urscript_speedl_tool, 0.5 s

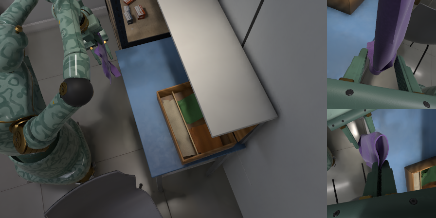R -258 875 665, 28 95 11, 89 -31 33, 3. L -265 1031 689, 45 47 -76, -86 -1 -51, 46. Base. Camera 1144, 0 92 40, 100 0 0

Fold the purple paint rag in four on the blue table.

speedl(in_tool([0.000, 0.000, 0.000, 0.00, 0.00, 0.00]), a=5) # right
rq_move(255) # right
speedl(in_tool([0.000, -0.001, 0.002, 0.00, 0.00, 0.00]), a=5) # left
rq_move(164) # left
set_base([0.000, 0.000, 0.000])
